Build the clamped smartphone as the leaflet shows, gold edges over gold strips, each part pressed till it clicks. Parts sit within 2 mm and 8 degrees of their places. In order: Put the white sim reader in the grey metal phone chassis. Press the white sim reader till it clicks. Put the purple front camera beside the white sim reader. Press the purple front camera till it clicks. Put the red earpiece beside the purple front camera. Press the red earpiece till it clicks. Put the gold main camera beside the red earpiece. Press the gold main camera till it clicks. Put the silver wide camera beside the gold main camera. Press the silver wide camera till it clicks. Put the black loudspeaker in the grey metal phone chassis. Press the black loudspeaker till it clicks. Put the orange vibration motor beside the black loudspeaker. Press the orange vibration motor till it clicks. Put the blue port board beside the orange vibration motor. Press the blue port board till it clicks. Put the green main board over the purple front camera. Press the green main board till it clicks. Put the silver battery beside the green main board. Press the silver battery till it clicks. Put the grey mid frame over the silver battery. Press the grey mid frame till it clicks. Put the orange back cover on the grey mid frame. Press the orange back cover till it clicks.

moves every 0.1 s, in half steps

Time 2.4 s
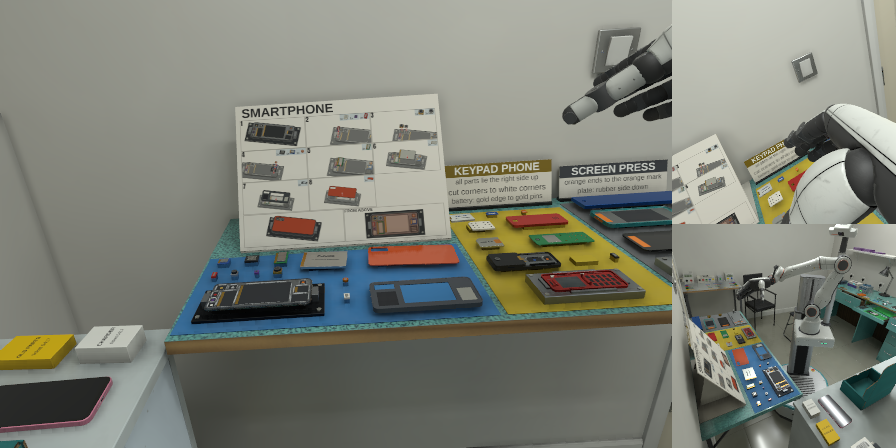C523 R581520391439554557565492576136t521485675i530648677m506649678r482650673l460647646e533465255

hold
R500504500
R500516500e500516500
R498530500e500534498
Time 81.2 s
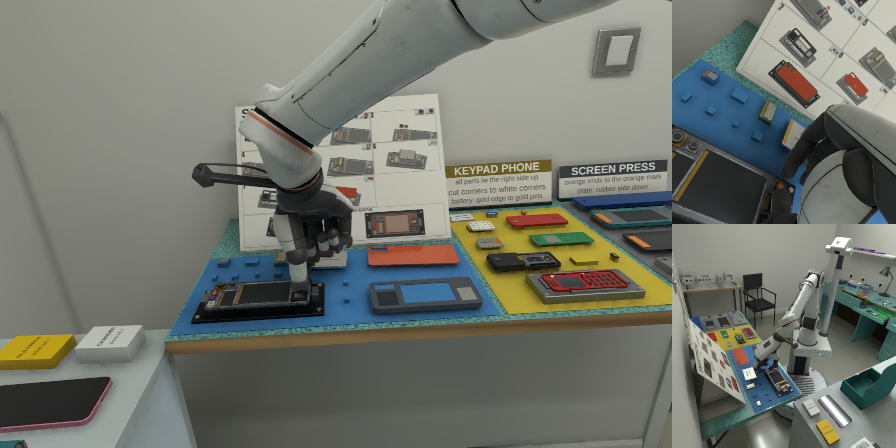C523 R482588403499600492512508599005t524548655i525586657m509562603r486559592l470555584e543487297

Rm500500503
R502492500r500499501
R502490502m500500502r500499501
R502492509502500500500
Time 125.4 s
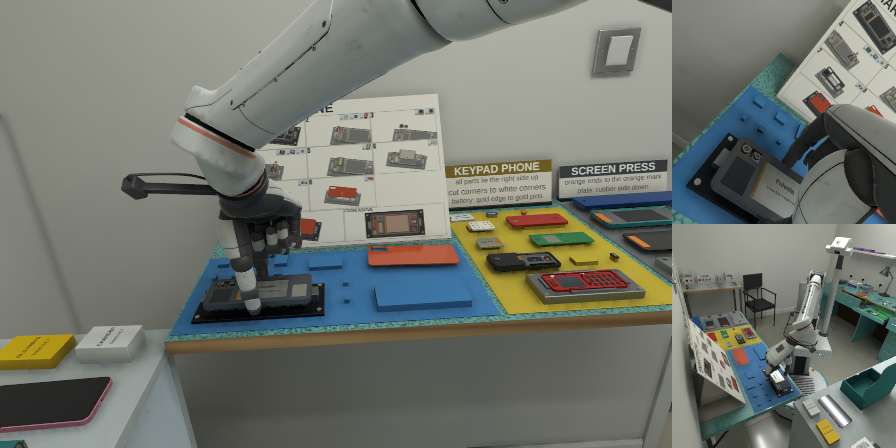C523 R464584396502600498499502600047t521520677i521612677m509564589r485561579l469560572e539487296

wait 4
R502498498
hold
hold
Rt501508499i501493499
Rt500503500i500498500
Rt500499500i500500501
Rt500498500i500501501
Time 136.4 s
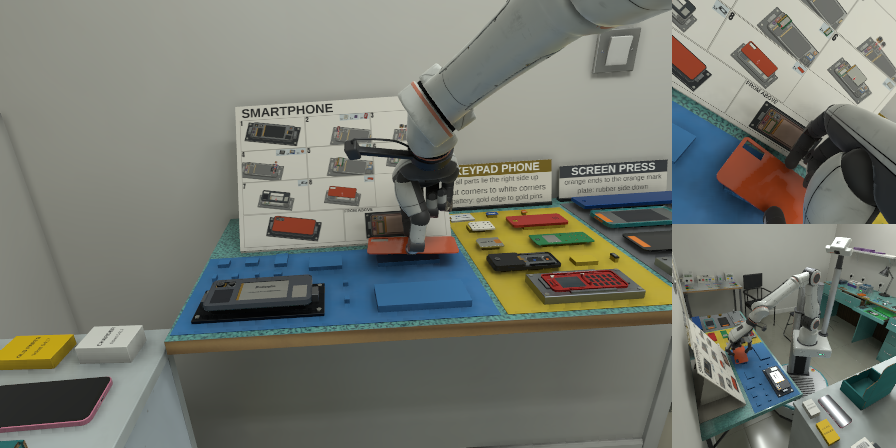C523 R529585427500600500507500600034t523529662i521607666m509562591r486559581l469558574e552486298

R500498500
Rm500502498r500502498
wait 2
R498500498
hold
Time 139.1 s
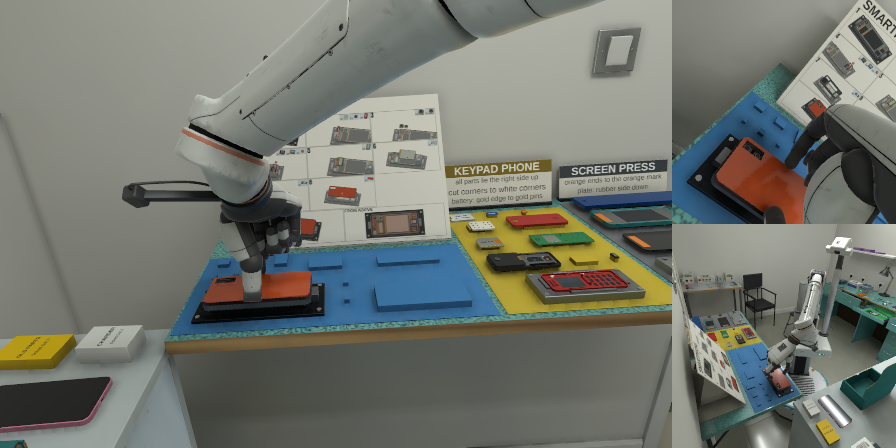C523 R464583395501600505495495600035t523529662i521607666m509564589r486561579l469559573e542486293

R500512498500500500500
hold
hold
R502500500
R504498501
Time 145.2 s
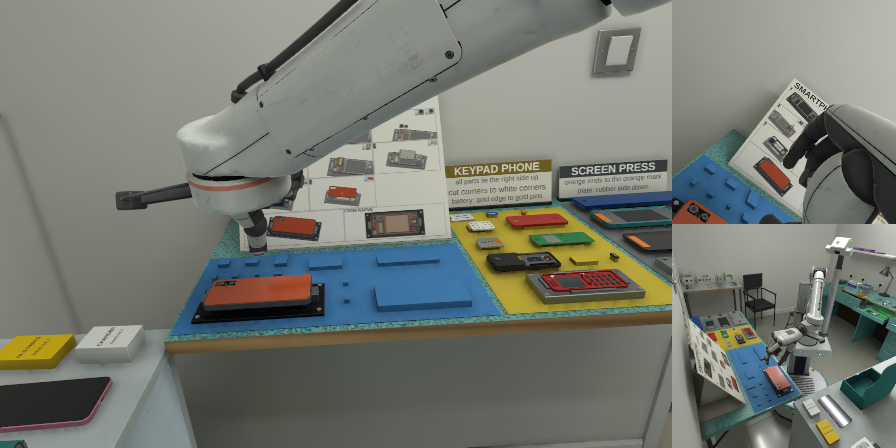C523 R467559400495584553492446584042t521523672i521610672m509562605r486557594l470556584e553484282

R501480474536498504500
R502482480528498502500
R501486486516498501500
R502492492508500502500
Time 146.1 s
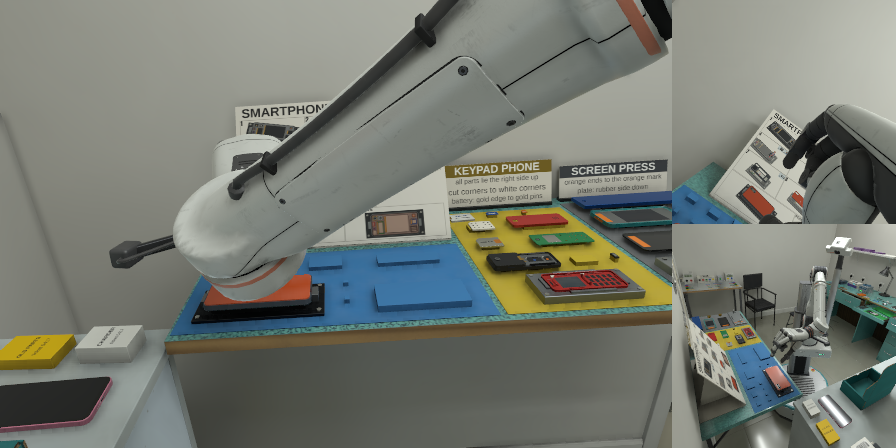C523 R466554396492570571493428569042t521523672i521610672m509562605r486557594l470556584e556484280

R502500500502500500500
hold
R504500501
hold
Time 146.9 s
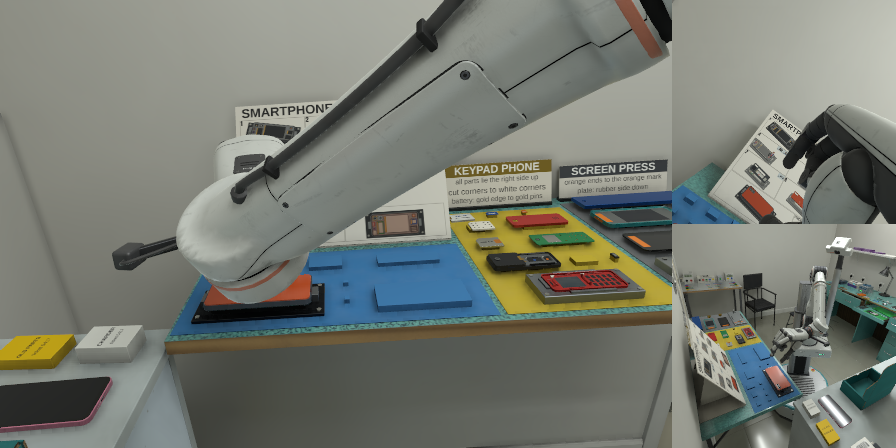C523 R467554396492569572493428569042t521523672i521610672m509562605r486557594l470556584e556484280

hold
hold
hold
hold
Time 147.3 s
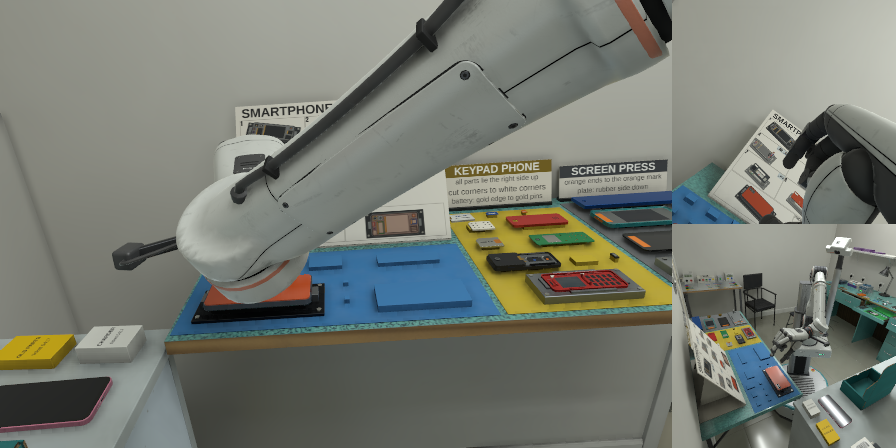C523 R467554396492569572493428569042t521523672i521610672m509562605r486557594l470556584e556484280

done
